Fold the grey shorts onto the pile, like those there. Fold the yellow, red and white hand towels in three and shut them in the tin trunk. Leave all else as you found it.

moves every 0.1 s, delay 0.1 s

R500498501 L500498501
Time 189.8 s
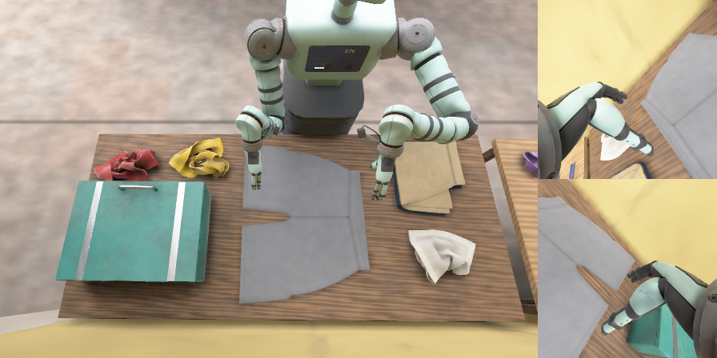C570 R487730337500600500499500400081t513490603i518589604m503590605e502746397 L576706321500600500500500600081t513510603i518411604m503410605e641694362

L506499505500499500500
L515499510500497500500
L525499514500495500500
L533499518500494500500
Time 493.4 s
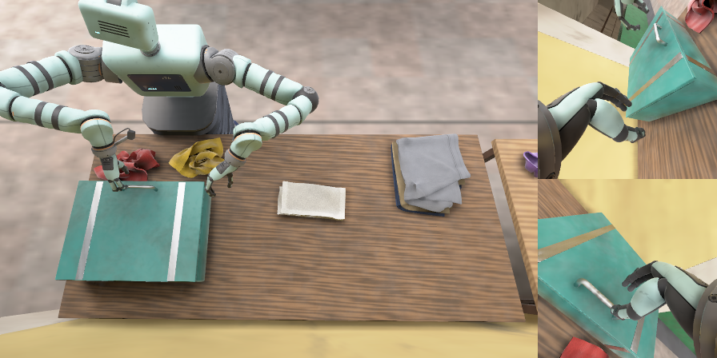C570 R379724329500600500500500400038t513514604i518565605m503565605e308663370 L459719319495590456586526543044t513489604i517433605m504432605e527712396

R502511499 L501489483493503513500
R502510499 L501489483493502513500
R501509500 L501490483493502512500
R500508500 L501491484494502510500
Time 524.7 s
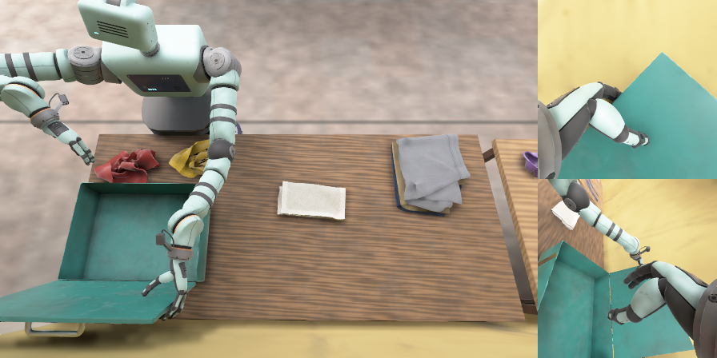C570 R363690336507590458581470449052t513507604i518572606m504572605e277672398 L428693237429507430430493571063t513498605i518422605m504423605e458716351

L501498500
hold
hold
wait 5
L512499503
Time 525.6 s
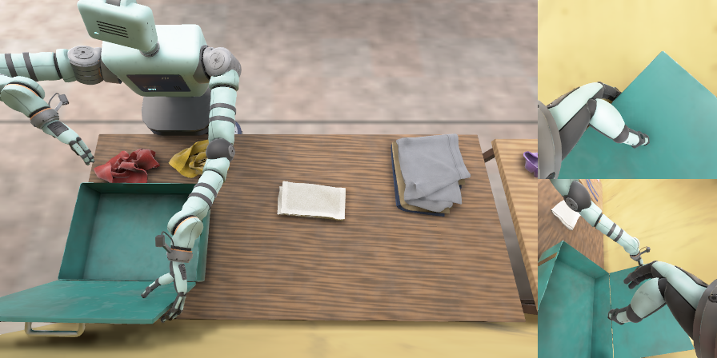C570 R363690336507590458581470449052t513507604i518572606m504572605e277672398 L428693236429507430430493571063t513498605i517422605m504423605e457715351

L522499504
L526498504
L527498504
L527498505
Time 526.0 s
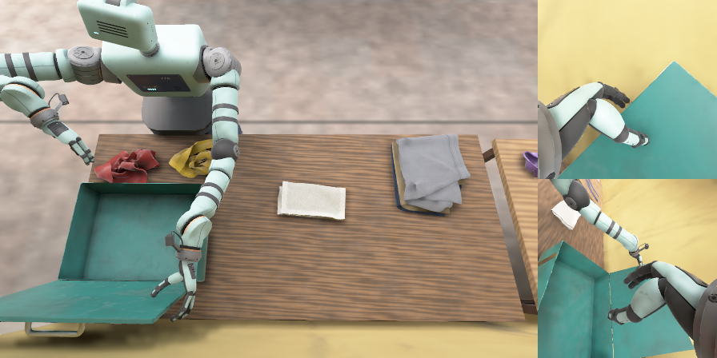C570 R363690336507590458581470449052t513507604i518572606m504572605e277672398 L435693237429507430430493571063t513498605i517423605m504423605e462717352

L525498505
L525499505
L523498505
L514499504e510497501
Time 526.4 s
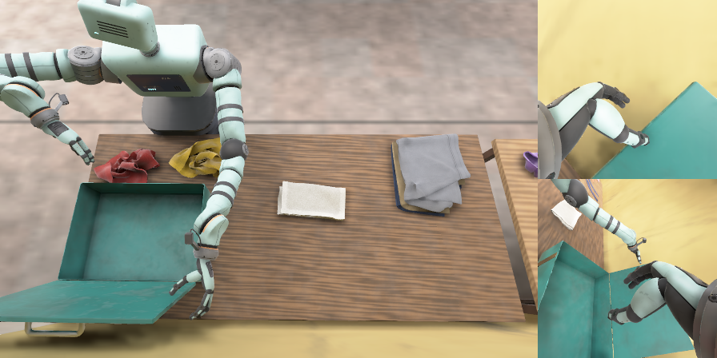C570 R363690336507590458581470449052t513507604i518572606m504572605e277672398 L446693238429507430430493571063t513498605i517423605m504423605e469719353

L505498502e505496500
hold
L500499502501500500500
hold
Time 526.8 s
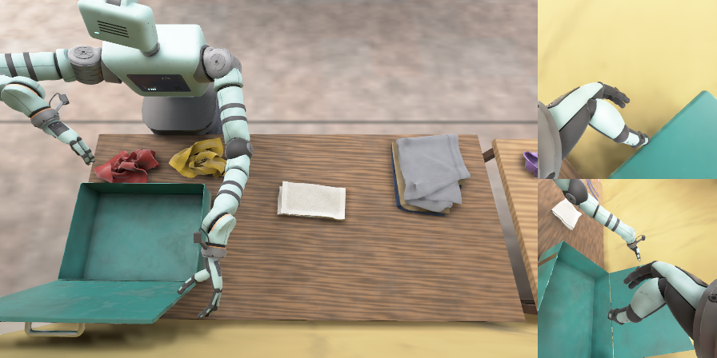C570 R363690336507590458581470449052t513507604i518572606m504572605e277672398 L450693238429507430430493571063t513498605i517423605m504423605e472719353

hold
L506499514
L512501526
L517503535
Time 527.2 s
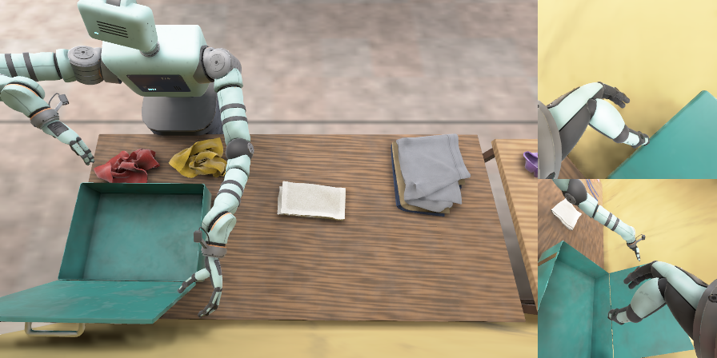C570 R363690336507590458581470449052t513507604i518572606m504572605e277672398 L450693240429508430430492571063t513498605i517423605m504423605e474721354

L517504539499501500500
L512504536498503497500
L506504529497506492500
L502503524496508489500
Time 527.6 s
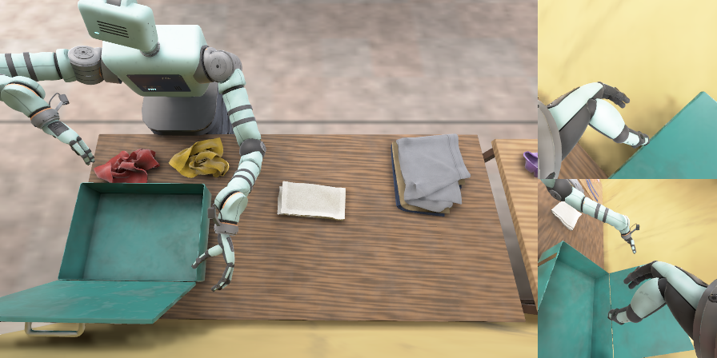C570 R363690336507590458581470449052t513507604i518572606m504572605e277672398 L457695255428508431431495572063t513498605i517423605m504423605e483734362

L500503523495510487500
L500503523495511486500
L501503522495511486500
L501503521495511486500
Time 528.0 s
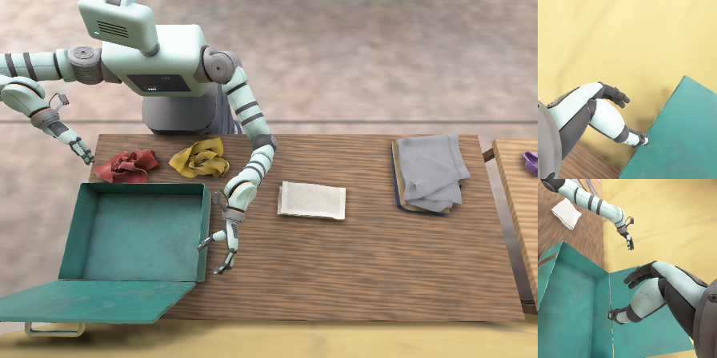C570 R363690336507590458581470449052t513507604i518572606m504572605e277672398 L457698267421520441443514581063t513498605i517423605m504423605e497737370

L500503521495511486500e525492515
L500502521494511487500e523490514
L500503520494510486500
L499503520495510486500
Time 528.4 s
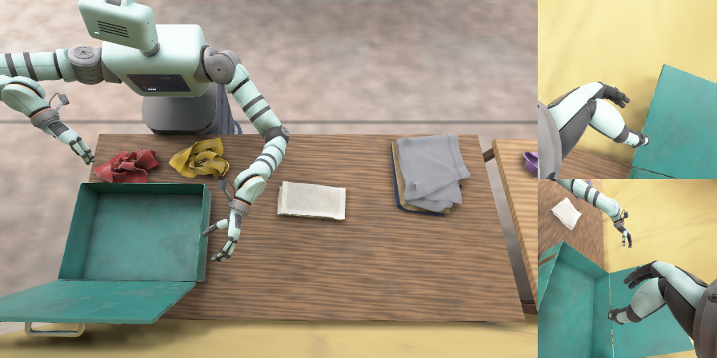C570 R363690336507590458581470449052t513507604i518572606m504572605e277672398 L457700276418532452461532587063t513498605i517423605m504423605e507733377

L498502519495511486500
L499501518495511486500
L499502518495510486500
L498502518495510487500
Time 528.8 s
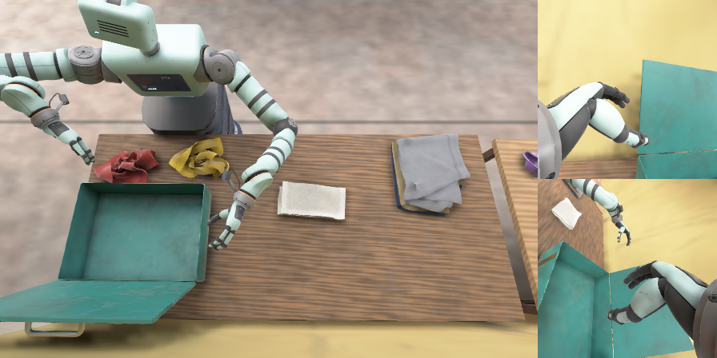C570 R363690336507590458581470449052t513507604i518572606m504572605e277672398 L457703284420546461483545588063t513498605i517423605m504423605e513730381

L498502518495511487500
L497502517495511486500
L497502516495510486500
L497502515495510486500
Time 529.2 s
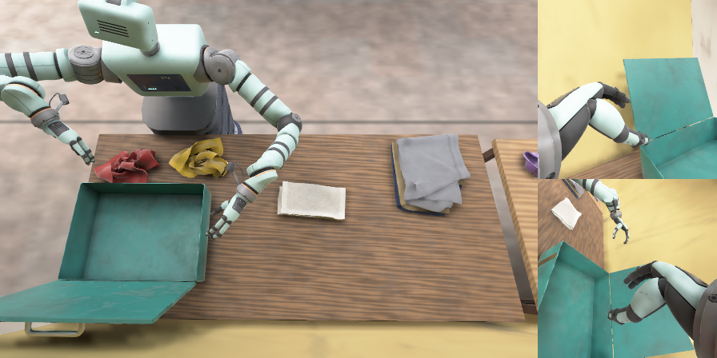C570 R363690336507590458581470449052t513507604i518572606m504572605e277672398 L456705291426559469507553585063t513498605i517423605m504423605e516728383

L497502515495510486500
L496502514495510486500
L496502514495510486500
L496502513495510486500
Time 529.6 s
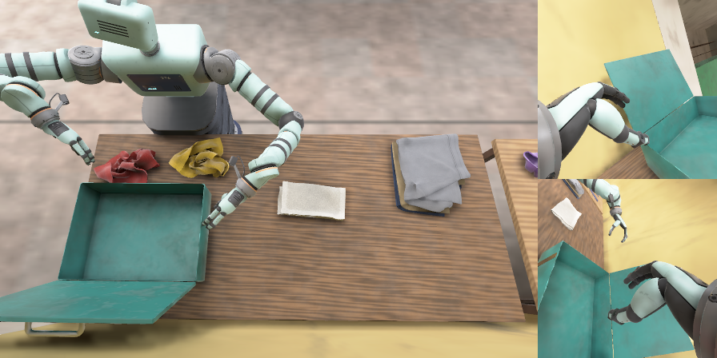C570 R363690336507590458581470449052t513507604i518572606m504572605e277672398 L455706297434570473528555579063t513498605i517423605m504423605e517726384

L495502513495510486500
L495502512495510486500
L495502511495510487500
L494502511495510487500
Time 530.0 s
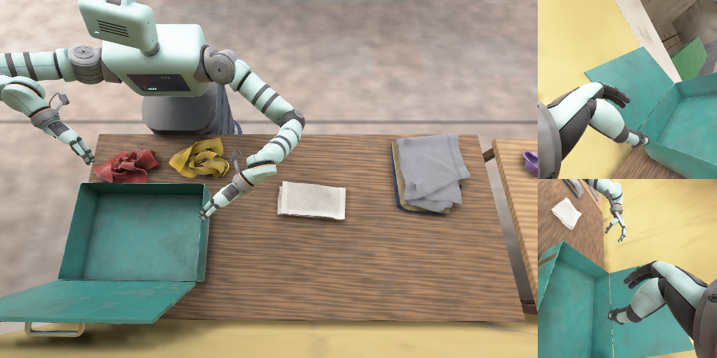C570 R363690336507590458581470449052t513507604i518572606m504572605e277672398 L454709302448582476553552566063t513498605i517423605m504423605e517723383

L493502511495510486500
L493502510495510486500
L493502509495510486500
L493502508495510486500
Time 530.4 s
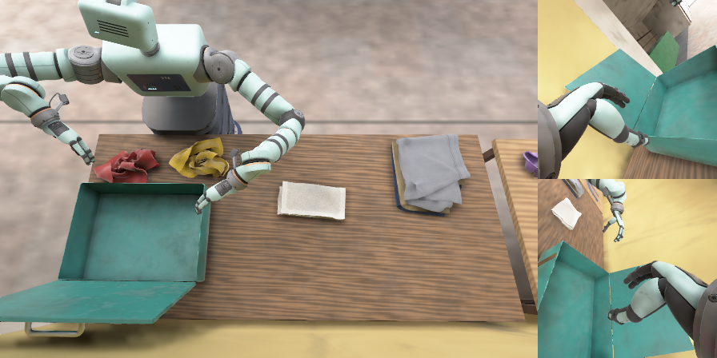C570 R363690336507590458581470449052t513507604i518572606m504572605e277672398 L451711306463590476573544553063t513498605i517423605m504423605e516720381

L492502507495510486500
L492503507495510486500
L492502507495510486500
L491502506495510486500
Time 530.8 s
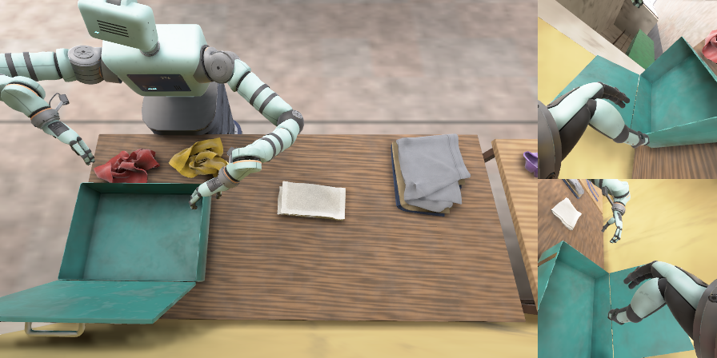C570 R363690336507590458581470449052t513507604i518572606m504572605e277672398 L449713309479594473588530537063t513498605i517423605m504423605e515716377

L490502505495510487500
L490502504495509488500
L491502503496508488500
L493501502497507490500
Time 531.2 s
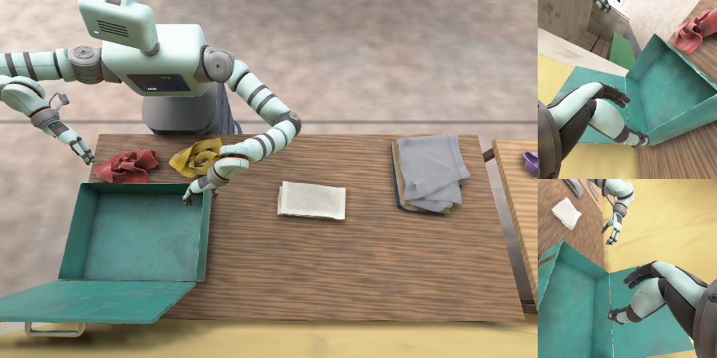C570 R363690336507590458581470449052t513507604i518572606m504572605e277672398 L445715311494594468596514522063t513498605i517423605m504423605e511713373

L495500502497505493500
hold
hold
hold
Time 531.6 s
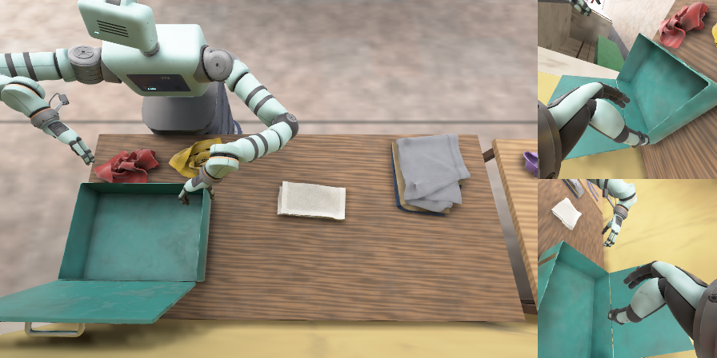C570 R363690336507590458581470449052t513507604i518572606m504572605e277672398 L443715311500594465598506516063t513498605i517423605m504423605e510712372

L500499501
hold
L499499500
L499499500
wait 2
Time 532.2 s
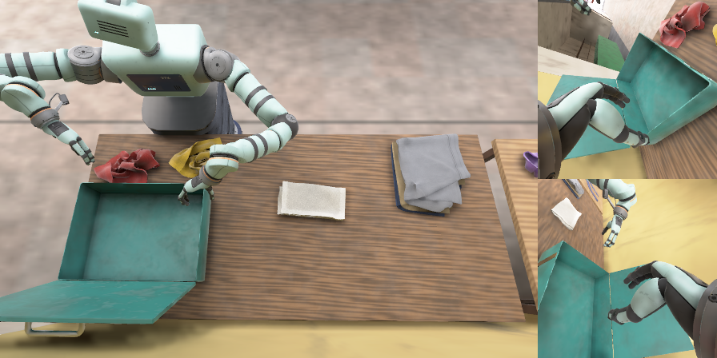C570 R363690336507590458581470449052t513507604i518572606m504572605e277672398 L443715310500594465598506516063t513498605i517423605m504423605e510712372

B500502500
B499507500
B498515500
B497523500
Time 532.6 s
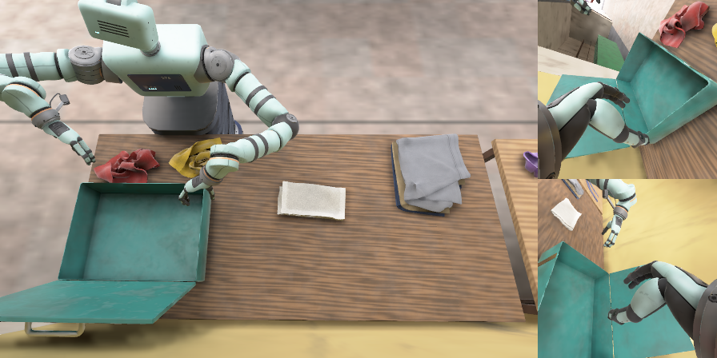C570 R365691336508590458580469449052t513507604i518572606m504572605e280672399 L445715311500594465598506516063t513498605i517423605m504423605e513712372

B497531500
L504499501 B496538500
B495544500
B494549500
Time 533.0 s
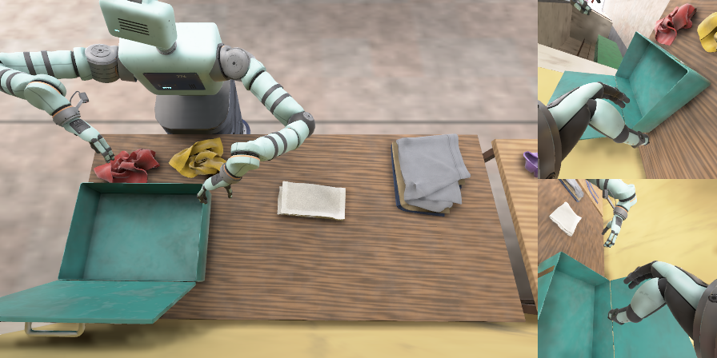C570 R383690338507590458581470449052t513507604i518572606m504572605e296672400 L462715312500594465598506516063t513498605i517423605m504423605e529712374

B494555500
B493560500
B493564500
B493566500
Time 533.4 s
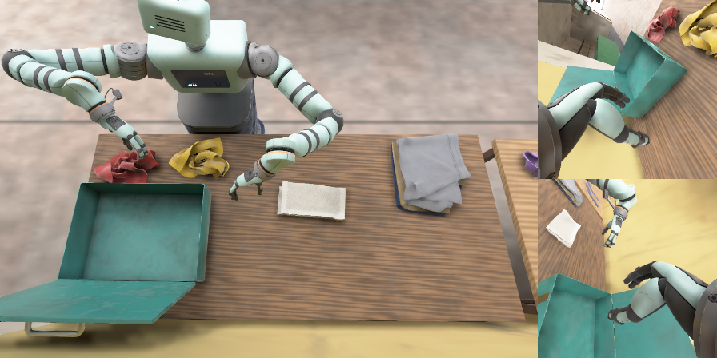C570 R408690341507590458581470449052t513507604i518572606m504572605e322672403 L488715315500594465598506516063t513498605i517423605m504423605e555712377

B492568500
B492570500
B492570500
B492569501
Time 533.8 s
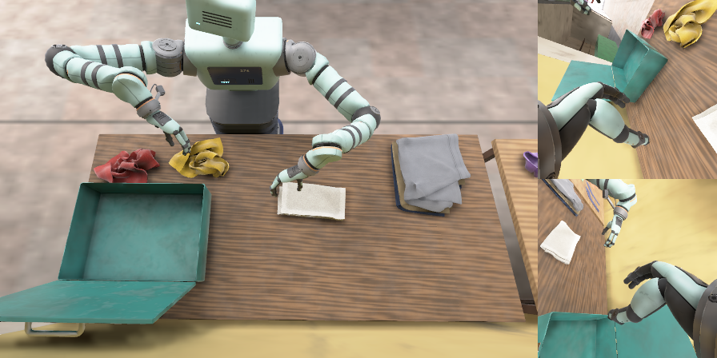C570 R439690344507590458581470449052t513507604i518572606m504572605e353672407 L519715318500594465598506516063t513498605i517423605m504423605e586712380

B492567501
B493565500
B493561500
B494556500
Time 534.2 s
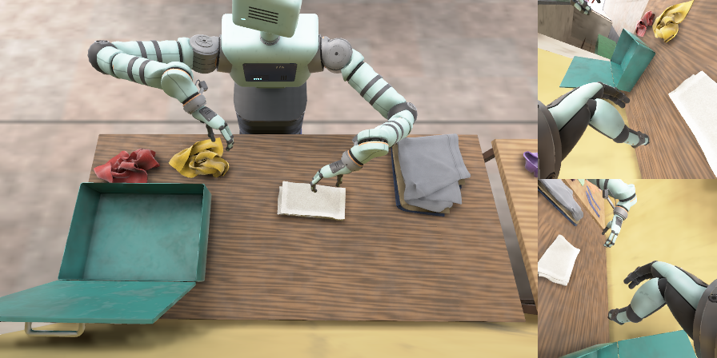C570 R469690347507590458581470449052t513507604i518572606m504572605e382672409 L549715321499594465598507516063t513498605i517423605m504423605e615712383

B494552500
B495546500
B496540500
B496533500
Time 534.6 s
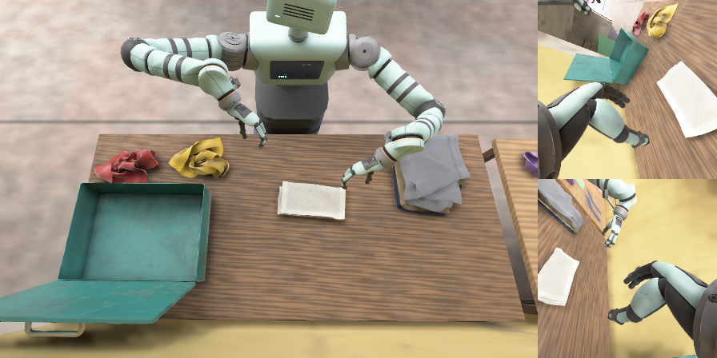C570 R490690349507590458581470449052t513507604i518572606m504572605e402672412 L570715324499594465598507516063t513498605i517423605m504423605e636712385

B497526500
B498518500
B499510500
hold
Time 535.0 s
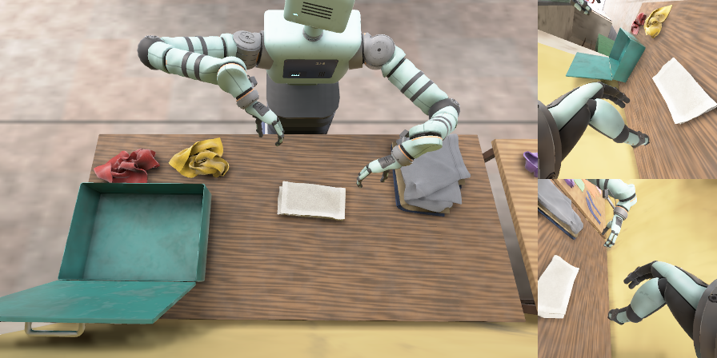C570 R498690350507590458581470449052t513507604i518572606m504572605e411672413 L578715325499594465598507516063t513498605i517423605m504423605e644712386

hold
hold
hold
hold
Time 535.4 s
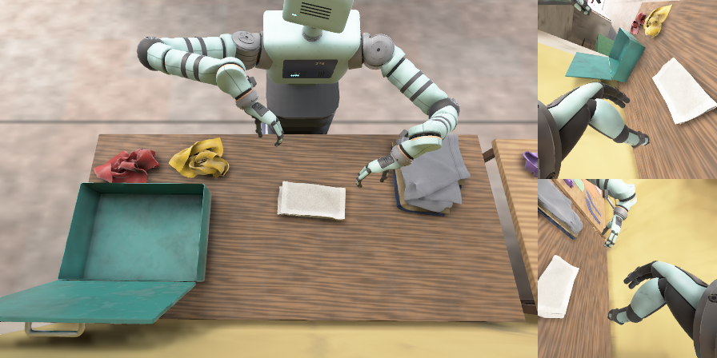C570 R497690350507590458581470449052t513507604i518572606m504572605e411672413 L577715324500594465598506516063t513498605i517423605m504423605e644712386

R506506494501498501500 L498500499501501500500t500499500i500501500m500502500
R509514486502496502500 L493502497501502500500t500495500i500505500m500505500
R512521480502495503500 L490505494502503499500
R514526477503494503500 L489508493502504499500t500499500i500501500m500501500
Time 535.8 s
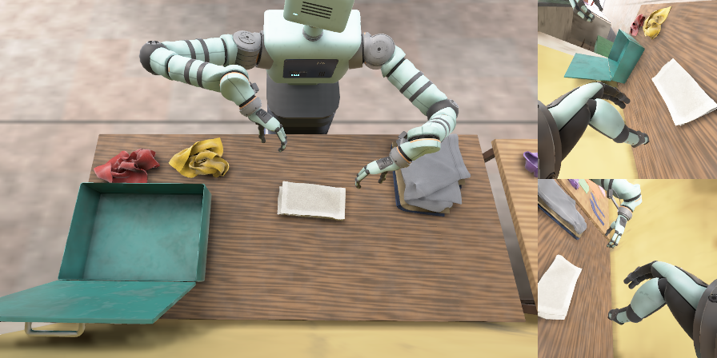C570 R501696345507592460584473453052t513507604i518572606m504572605e414674405 L575717323499595467599505514056t513495605i517426605m504427605e641712384

R515528476504493503500 L489510493502504499500t500491500i500505500m500503500
R515528478503492504500 L490511494502504499500t499499500i500501500m500501500
R514529480503493504500 L490513495502504499500t500493500i500505500m500503500
R513530481503493504500 L490515495503504499500t500502500i500499500m499500500
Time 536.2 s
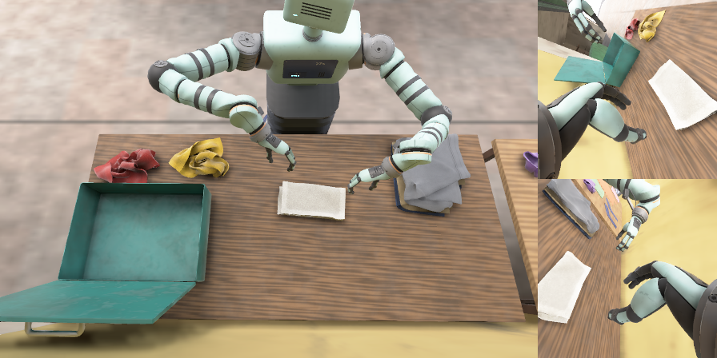C570 R507710334506594467590481461052t513507604i518572606m504572605e420679393 L570723320499596471600504508050t513491605i517429605m504429605e636715380

R512530482503493503500 L490517495503504499500
R511530483503493503500 L491518495502504500500m500499500
R510531485503493504500 L492519496502504500500
R510531486503493504500 L493521496502504499500
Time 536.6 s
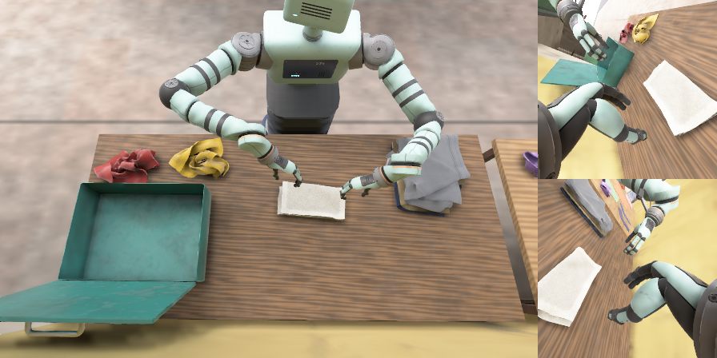C570 R512724326504596473595488470052t513507604i518572606m504572605e427687384 L566732317498597475600503501052t513492605i517428605m503428605e631718378

R509531487503493503500e518517483 L493522496502504499500
R508532489503493503500 L493522496502504499500t500501500
R507532491503493504500 L494523497503504499500
R507533492503493504500 L495524497503504499500
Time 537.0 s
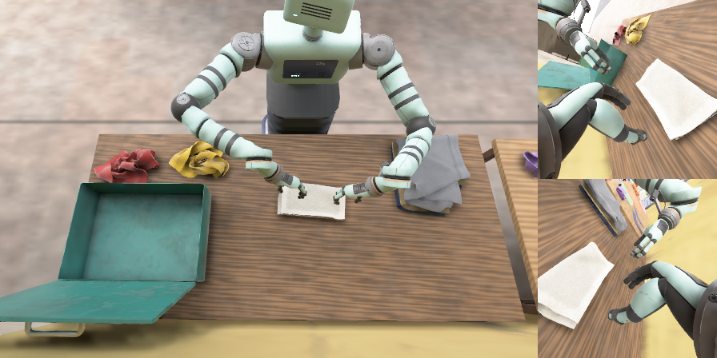C570 R516739320501598479598495481052t513507604i518572606m504572605e434695377 L563742315498598479600501495052t513493605i517428605m504428605e627723376

R506533493503493504500 L495525497502504499500
R505532495502494503500 L496525497502504499500
R504533497501496502500 L496528498
R503534497 L496530499500501500500
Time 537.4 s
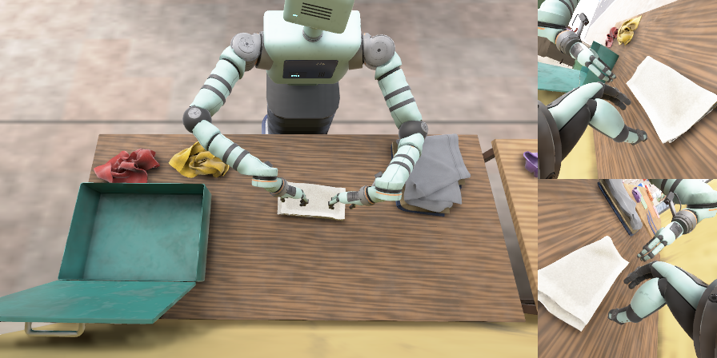C570 R518755318498598483599500490052t513507604i518572606m504572605e441704373 L561755313498598483599500490053t513493605i517428605m504428605e622728376

R503533498 L497531499
R502530499 L498531499
R501524500e507513499 L499526500
R500518501 L500518500
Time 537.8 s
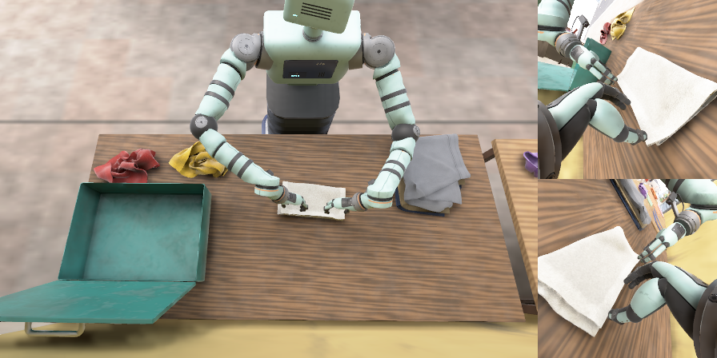C570 R519768316498598483599500490052t513507604i518572606m504572605e443711373 L560767312498598483599500489053t513493605i517428605m504428605e620734377

R500508502 L499509501
R500501502
hold
hold
hold
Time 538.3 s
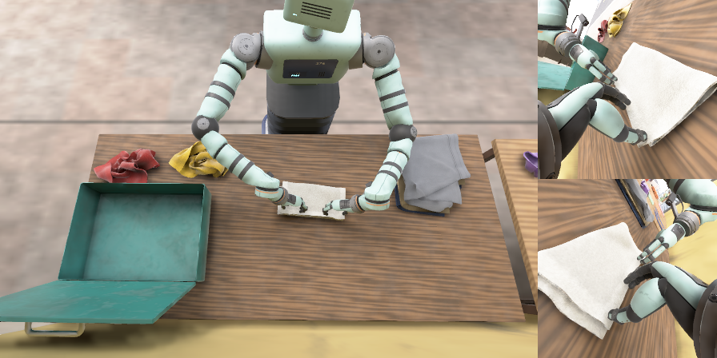C570 R519771317498598482599500490052t513507604i518572606m504572605e444713373 L560771312498598483599500489053t513493605i517428605m504428605e619736378

hold
L501497501
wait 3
R500502501 L498502501
R499506500 L496506501
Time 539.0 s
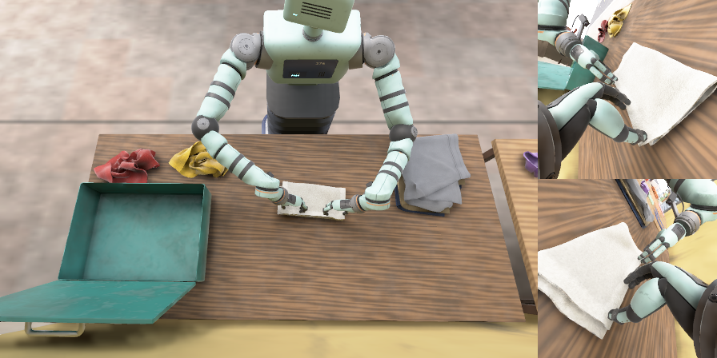C570 R519771317498598482599500490052t513507604i518572606m504572605e444714373 L560771312498598482599500490053t513493605i517428605m504428605e618736378

R499508500 L496508501
R499508501501500500500 L496508501
R499507501 L495508501
R500506501 L496507502
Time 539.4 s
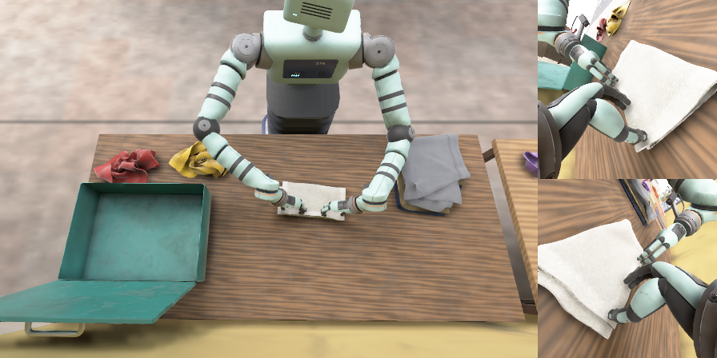C570 R518776316498599483599500490052t513507604i518572606m504572605e444716373 L558775312498598483599500489053t513493605i517428605m504428605e616738378

R500504501 L498503502
hold
Rm499501500
Rt500499500
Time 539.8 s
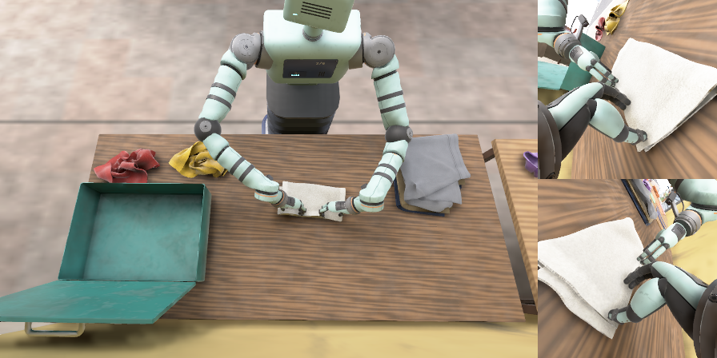C570 R518777316498599483599500490053t512507604i518572605m503572605e445717373 L557777312498598482599500489053t513493605i518428605m504428605e616739378

Li501500500
Rt500499501
L500500501
R500500501 Lt500500499
Rt501500500 L500500501
R500501500t501503500i500498500m500499500 L500501500
Rt501509499i500494500m500496500
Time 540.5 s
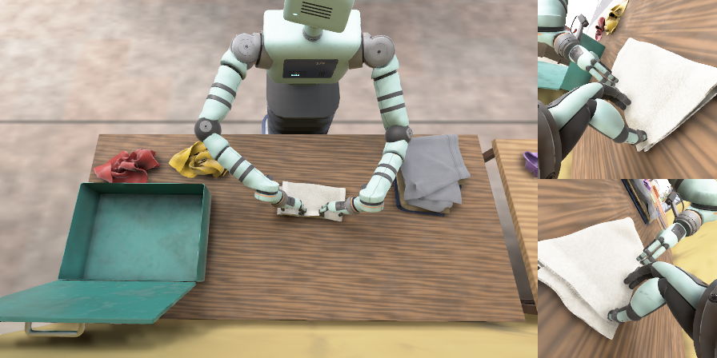C570 R518777316498599483599500490053t512507605i518572605m503572605e445718373 L557777312498598482599500489053t513493604i518428605m504428605e616739378

Rt501516498i500489499m500494499 Li500499500m499499500
Rt501513498 L500500501
R499501501m500494500 L500501501t500500501
Rt500502500i500495500m500494500
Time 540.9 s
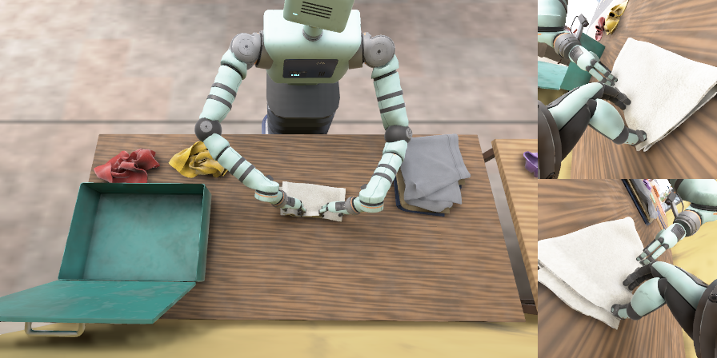C570 R519778316498599483599500490035t513519603i517565605m503567604e445718373 L557778312498598482599500489053t513493604i518428605m503428605e616739378

Rt500499501 Lt500501501
Ri500497500m500497500
Rm500497500
Rt500499500 Li500501500m500500501
Rt500498500
R499501501m500498500 L500501500
Lm501500500
R499502500
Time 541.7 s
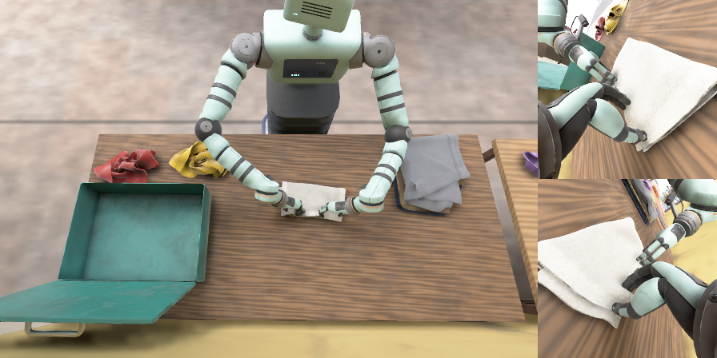C570 R519778316498599483599500490032t513518604i517563605m503563605e445718373 L557778312498598482599500489053t513493605i518428605m503428606e615739378

Rt500498500
Ri500499500
Lt500502499
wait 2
Rt500499501 Lm500500499
hold
Rt501506499i500494499m500496499 L500501500t500494501i500506500m500505500
Rt502518495i500487497m500492498
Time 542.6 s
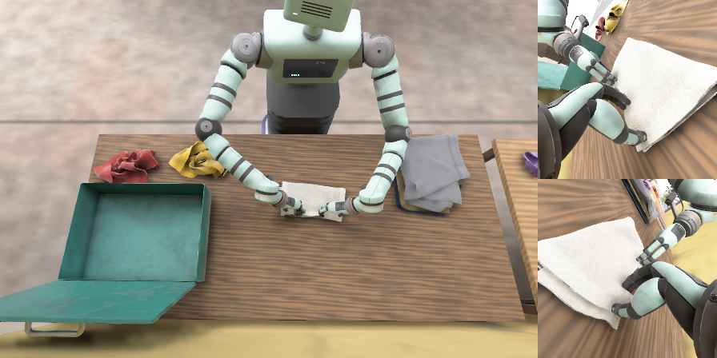C570 R519778316499599483599500490033t513518604i517562605m503563605e445718373 L557778312498598482599501489053t513494604i518428605m504428605e615739378

Rt503529490i500479495m501488497 L500502500
Rt503529488i500479493m501487496 Lt500495500i500505500m500505500
Ri499482494m500488497 L501501501m500505500
R499501501t502518492i499482494m500489497 Li500501500m500505500
